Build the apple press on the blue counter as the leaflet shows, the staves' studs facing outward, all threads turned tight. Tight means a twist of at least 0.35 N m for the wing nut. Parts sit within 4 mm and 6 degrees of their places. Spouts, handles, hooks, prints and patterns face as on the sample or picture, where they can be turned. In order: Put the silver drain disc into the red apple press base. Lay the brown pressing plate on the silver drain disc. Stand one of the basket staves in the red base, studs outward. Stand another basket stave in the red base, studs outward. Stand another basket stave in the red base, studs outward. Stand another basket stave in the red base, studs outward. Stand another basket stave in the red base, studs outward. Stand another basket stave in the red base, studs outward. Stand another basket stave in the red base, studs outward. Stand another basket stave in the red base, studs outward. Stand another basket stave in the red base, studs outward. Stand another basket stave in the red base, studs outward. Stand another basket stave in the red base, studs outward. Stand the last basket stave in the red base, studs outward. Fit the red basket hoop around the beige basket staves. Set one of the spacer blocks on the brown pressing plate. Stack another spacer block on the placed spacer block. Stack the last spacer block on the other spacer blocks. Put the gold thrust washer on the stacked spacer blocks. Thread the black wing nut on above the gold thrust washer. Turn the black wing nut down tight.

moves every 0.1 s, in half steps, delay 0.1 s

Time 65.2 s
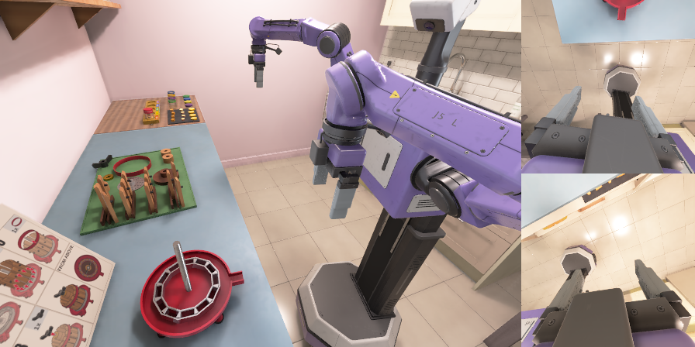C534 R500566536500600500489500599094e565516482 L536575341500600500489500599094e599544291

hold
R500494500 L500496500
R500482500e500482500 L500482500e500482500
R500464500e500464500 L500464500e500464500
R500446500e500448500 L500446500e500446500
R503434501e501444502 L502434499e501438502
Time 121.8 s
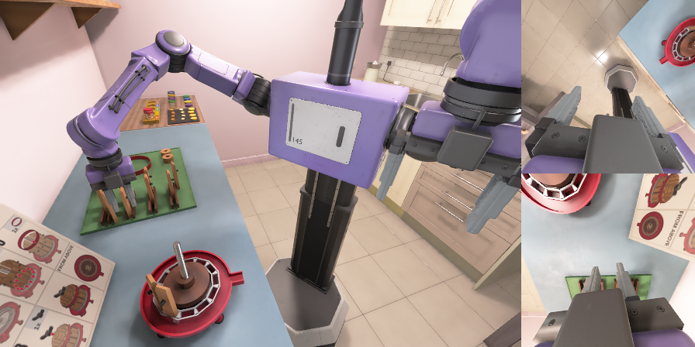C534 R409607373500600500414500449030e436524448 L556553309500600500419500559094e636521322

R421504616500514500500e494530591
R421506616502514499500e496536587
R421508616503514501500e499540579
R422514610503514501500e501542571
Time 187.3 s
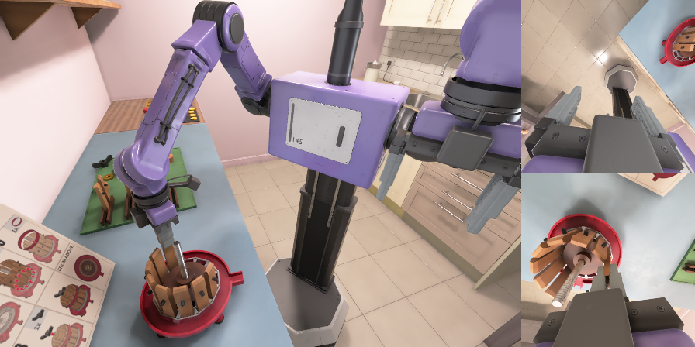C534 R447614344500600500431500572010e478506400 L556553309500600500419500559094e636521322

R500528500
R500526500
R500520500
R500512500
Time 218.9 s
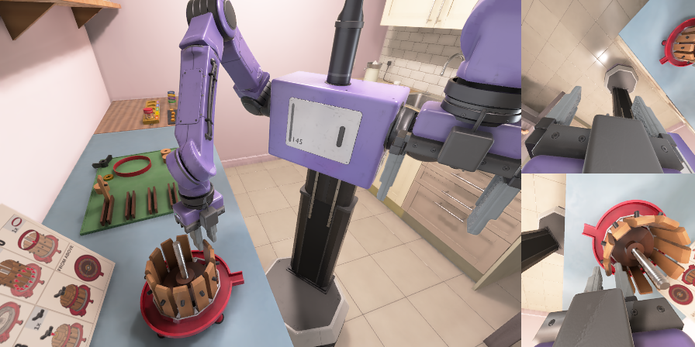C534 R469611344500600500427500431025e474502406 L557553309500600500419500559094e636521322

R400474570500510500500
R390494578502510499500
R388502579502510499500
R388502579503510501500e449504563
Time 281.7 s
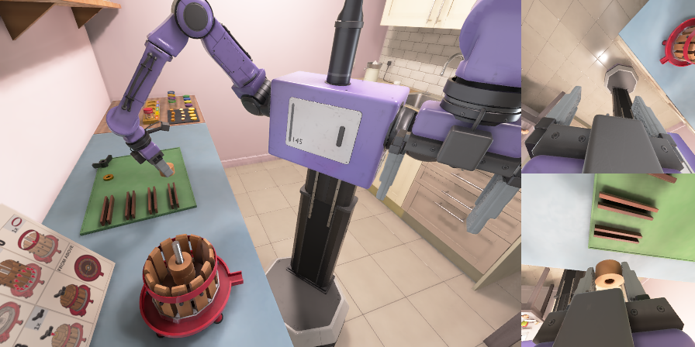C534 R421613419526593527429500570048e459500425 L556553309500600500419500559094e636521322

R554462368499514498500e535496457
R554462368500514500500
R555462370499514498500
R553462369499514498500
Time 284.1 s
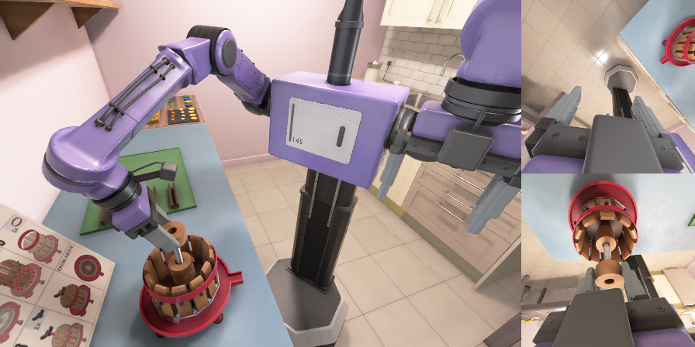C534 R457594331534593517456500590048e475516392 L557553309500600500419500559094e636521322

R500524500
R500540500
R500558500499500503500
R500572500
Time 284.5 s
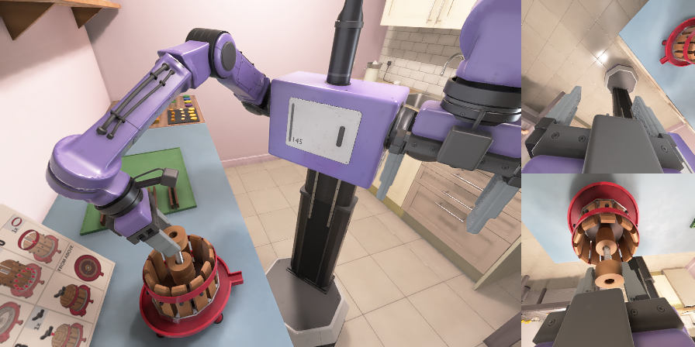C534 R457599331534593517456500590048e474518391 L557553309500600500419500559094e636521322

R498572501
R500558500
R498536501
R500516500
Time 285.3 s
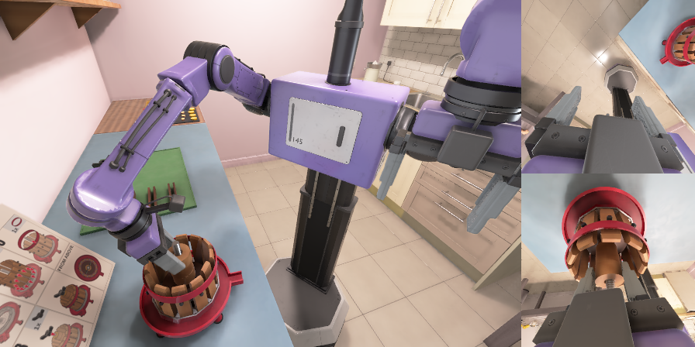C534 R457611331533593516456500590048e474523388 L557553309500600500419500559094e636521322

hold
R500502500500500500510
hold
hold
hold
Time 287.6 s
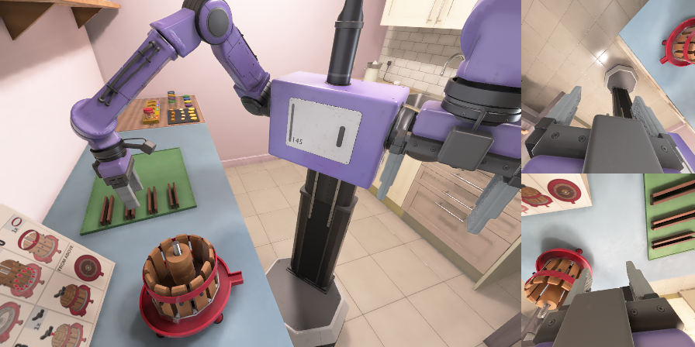C534 R416603375509600502473501596064e469501412 L556553309500600500419500559094e636521322

R407532600498512517500
R407532600498510517500
R407532600498510517500
R407532600496510518500
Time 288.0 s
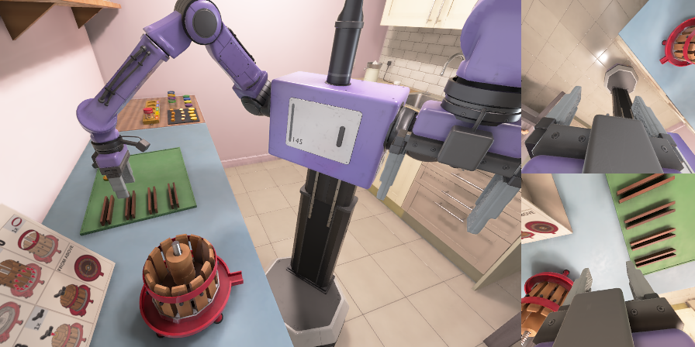C534 R401609391500600500480500598064e461503417 L557553309500600500419500559094e636521322

R406532601496512518500
R406532601496512518500
R406532601498510517500
R407532600499510519500
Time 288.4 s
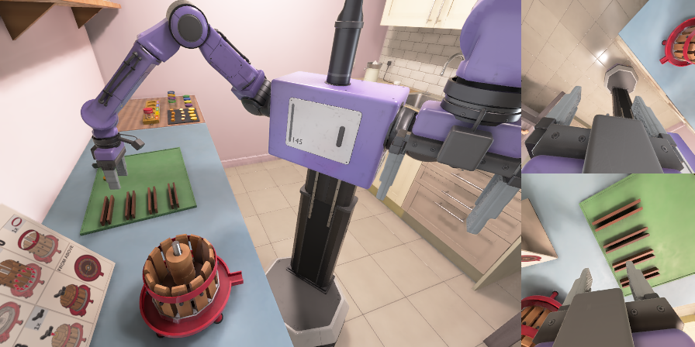C534 R385614408490599498486501599064e452507424 L557553309500600500419500559094e636521322

R406530599499510519500
R406530601499512519500
R406530601499512519500
R406530601499512519500
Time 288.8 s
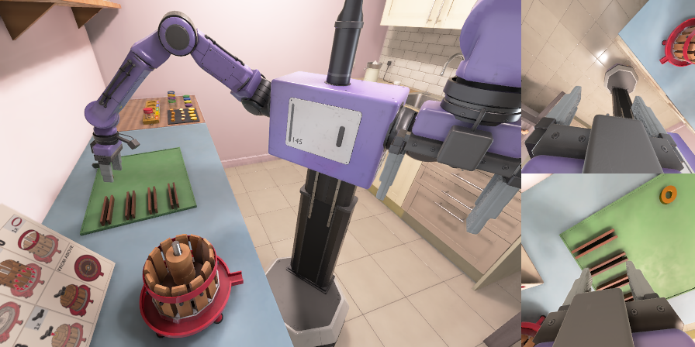C534 R370619425480598498492500600064e444513432 L556553309500600500419500559094e636521322

R406530601501510518500
R405530600499510519500
R406530601501510518500
R406532601499512519500
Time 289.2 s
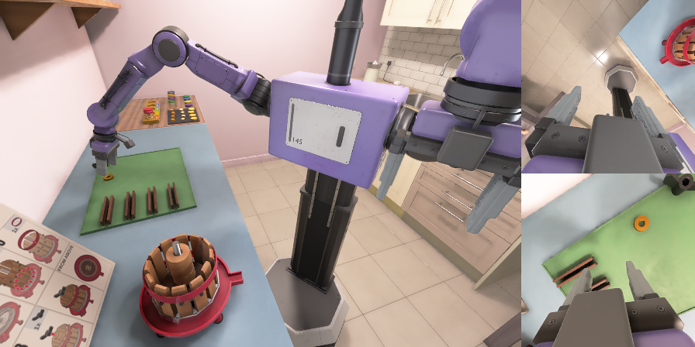C534 R354625441471596499498500600064e436523441 L556553309500600500419500559094e636521322

R406534599501512518500
R411540594499510519500
R428544575500508516500
R450544554500508512500
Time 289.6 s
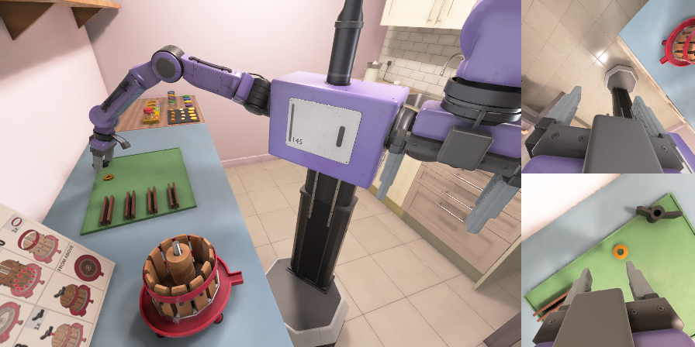C534 R339631458462593502504500600064e431537450 L556553309500600500419500559094e636521322

R474532526500506509500
R489516509
hold
hold
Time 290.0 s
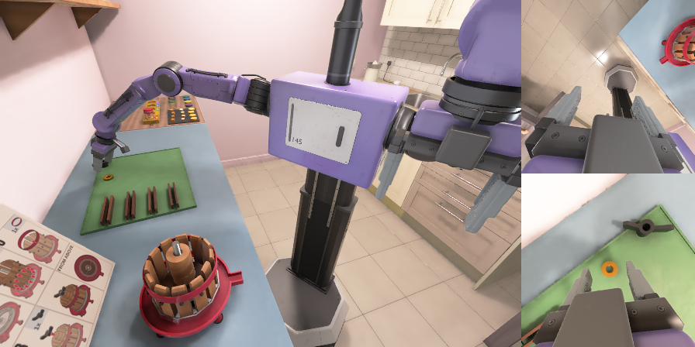C534 R335636463458591503507500600064e429543452 L556553309500600500419500559094e636521322

hold
hold
R497522499
R497542499
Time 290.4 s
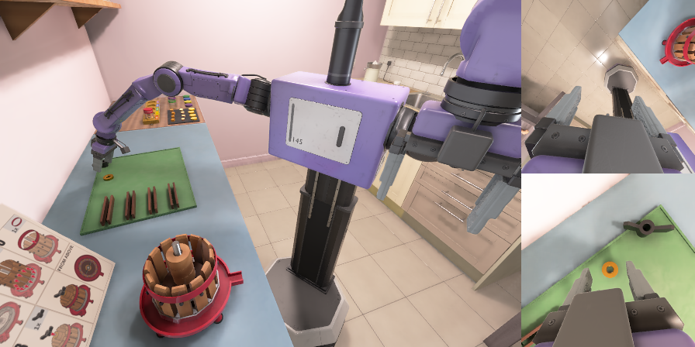C534 R335636463458591503507500600064e429544452 L556553309500600500419500559094e636521322

R497562499499500498500
R497564499
R498554501
R499540503498500501492
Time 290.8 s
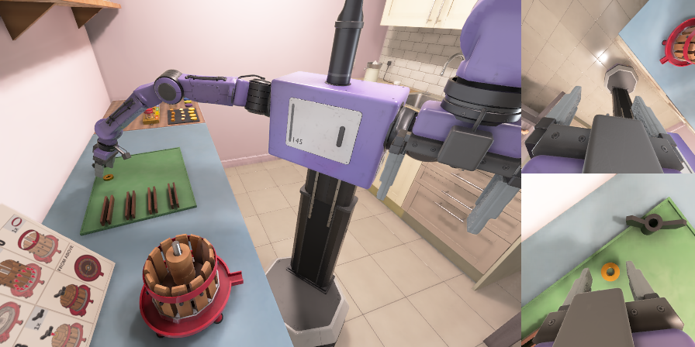C534 R334646463458591503507500600064e428553452 L556553309500600500419500559094e636521322

R500522500
R500512500
hold
hold
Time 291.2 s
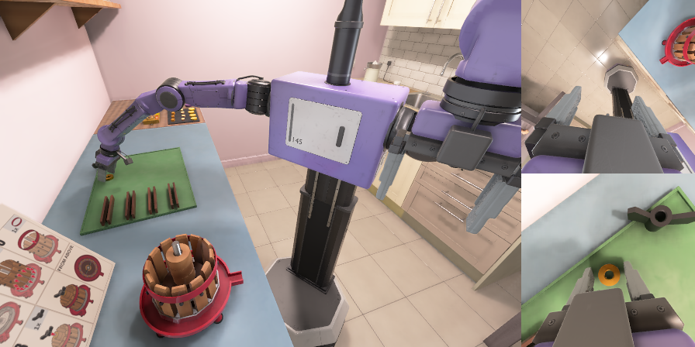C534 R334650463458591502507501600056e428557452 L556553309500600500419500559094e636521322

hold
R500500500502500499460
R500500500502500499460
R502500499500498500460
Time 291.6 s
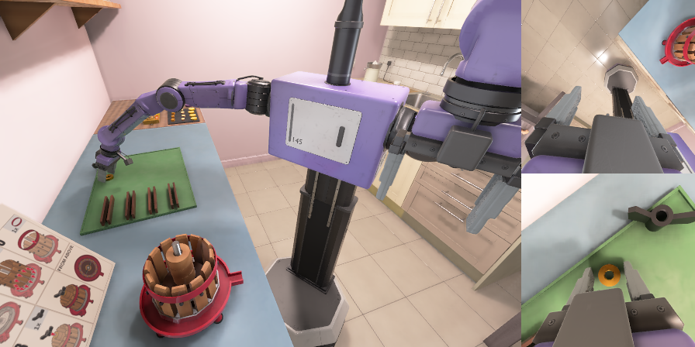C534 R334650463458591502507500600039e428557452 L556553309500600500419500559094e636521322

R500500500500500500490
R500500500500500500490
R500500500500500500490
hold
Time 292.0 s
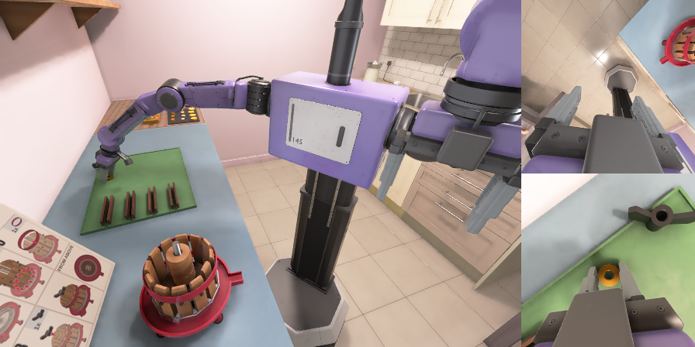C534 R334650463458591502507500600039e428557452 L556553309500600500419500559094e636521322

hold
hold
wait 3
Re502498508
Re503498517
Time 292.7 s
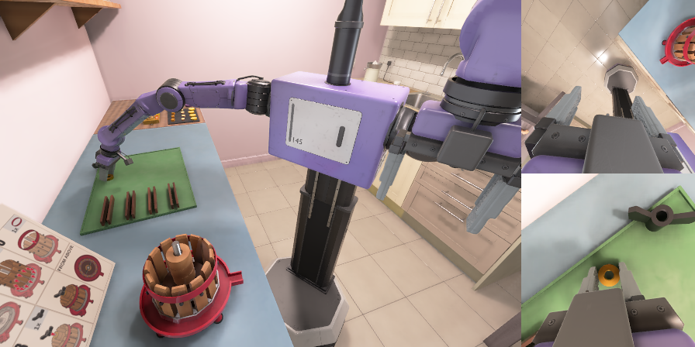C534 R334650463458591502506501600039e428557452 L556553309500600500419500559094e636521322

Re504498528
Re504500532
Re503504530
Re503506530
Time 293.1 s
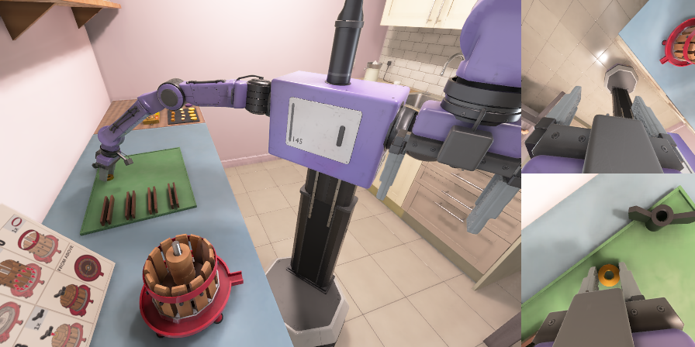C534 R334650463458591502506500600039e429557457 L557553309500600500419500559094e636521322

R500494500e505498529
R502470499e506474531 Le500502500
R503440496
R511408487
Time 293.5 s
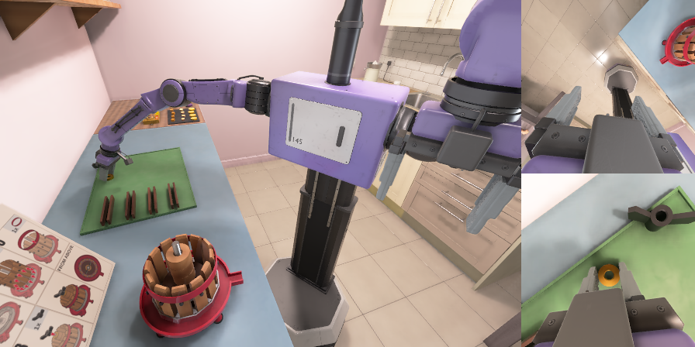C534 R334649463458591502506500600039e429556460 L556553309500600500419500559094e636521322

R520390482500502500500
R534382467500504500500
R547382453
R563394437502504499500
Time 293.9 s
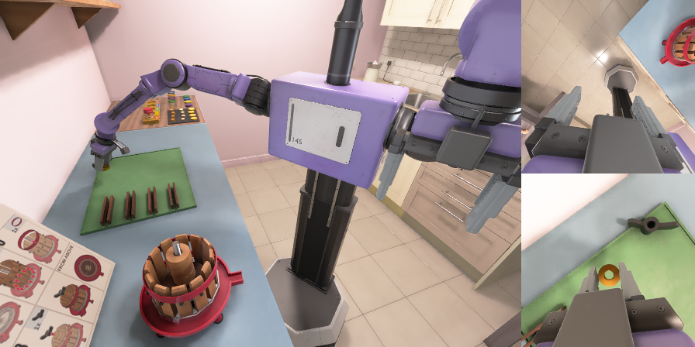C534 R336633460458591502507501600039e432540464 L556553309500600500419500559094e636521322

R576410423502506499500
R588432411
R595448403
R599462398499504498500
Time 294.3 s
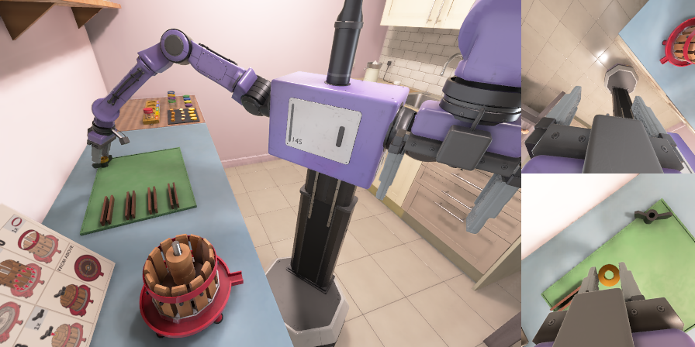C534 R348618448458590504509501600039e439519457 L556553309500600500419500559094e636521322

R601470397499504498500e556428416
R600474396499506498500e559438414
R599474394e564446414
R600474393502504499500e569452411
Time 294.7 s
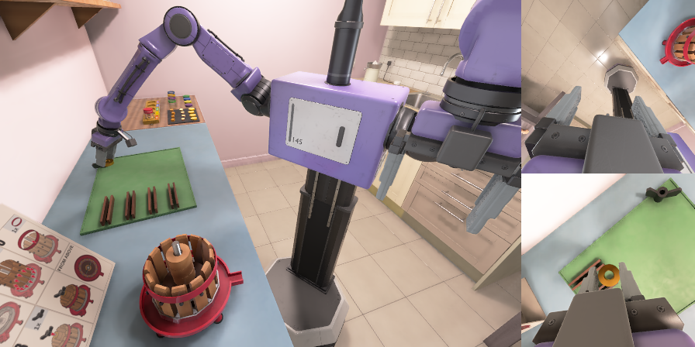C534 R366611429458591504512501599039e451504439 L556553309500600500419500559094e636521322

R600474393
R602476392502504499500
R600476393
R600476393499504498500
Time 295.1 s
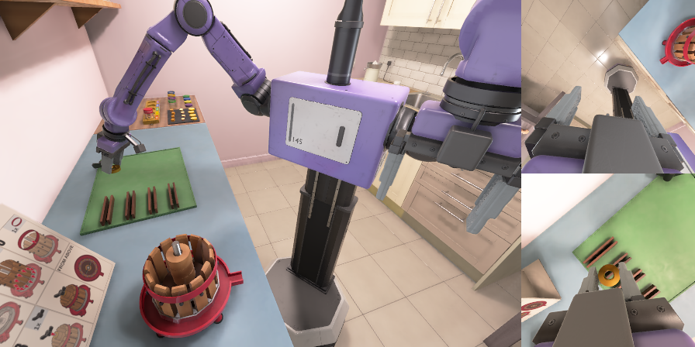C534 R382607412458590506514500599039e464497425 L556553309500600500419500559094e636521322

R600476393499504498500
R600476393
R601476395502504499500
R600476393
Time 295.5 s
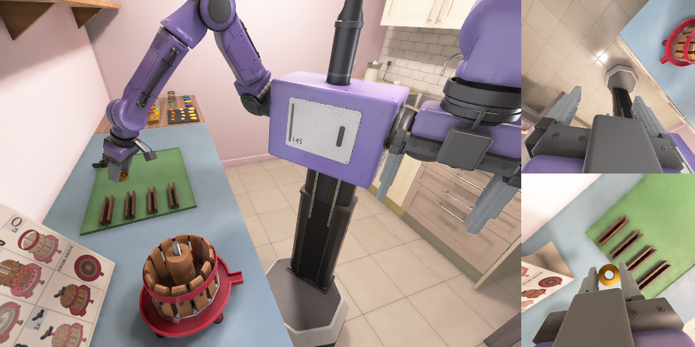C534 R398602394458591506516501599039e478494415 L556553309500600500419500559094e636521322

R602476392500504500500e580500462
R602476392499504498500e575502469
R602476392e560502480
R600478393499504498500e541500488
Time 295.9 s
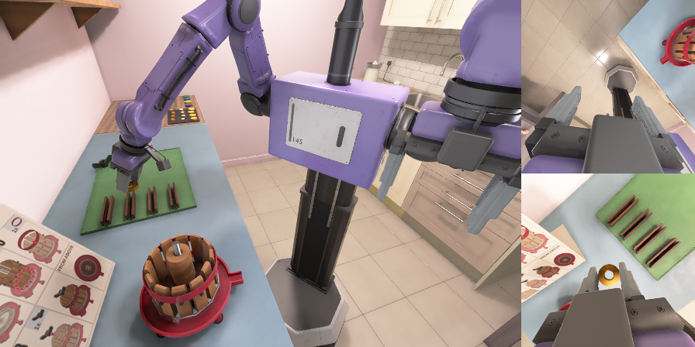C534 R412598379458590508518500598039e488494411 L557553309500600500419500559094e636521322

R602478392e520500495
R602478392499504498500e504502495
R602476392e493504495
R600476393501504497500e481510487
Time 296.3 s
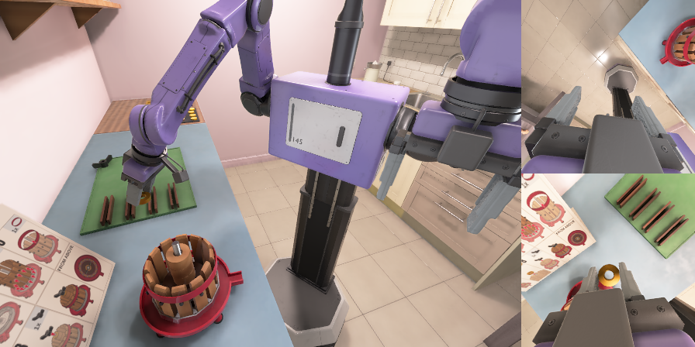C534 R431594360458590508521500598039e494494409 L556553309500600500419500559094e636521322

R600476393e476516482
R599480394500504500500e472526470
R599486394e471534461
R580506414e478538457
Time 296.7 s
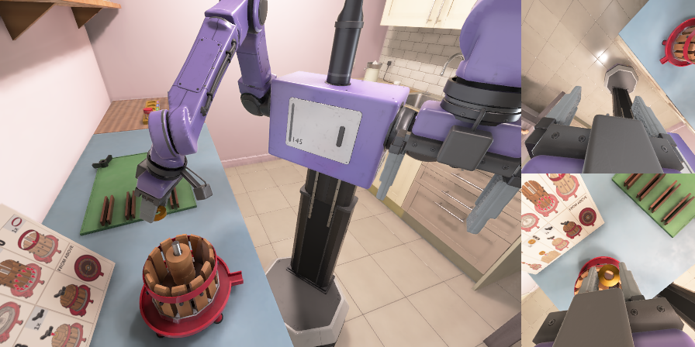C534 R447590342459591510523500597039e490498405 L556553309500600500419500559094e636521322

R556528441499502498500e490536458
R527536471e498526469
Re502514483
R502510499
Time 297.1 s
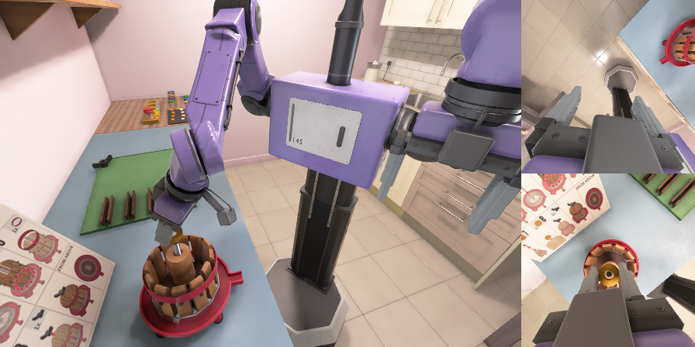C534 R456594332459591510524500597039e489503399 L557553309500600500419500559094e636521322

R501502502
hold
hold
R500504500501500502500e495502498
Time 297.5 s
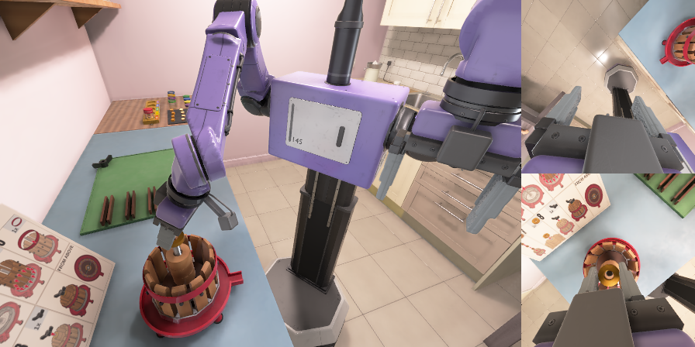C534 R456594332459591510524500597039e489503399 L556553309500600500419500559094e636521322

R498510501e489506497
R498518501e484510495
R498524501e483512494
R500538500e486516487
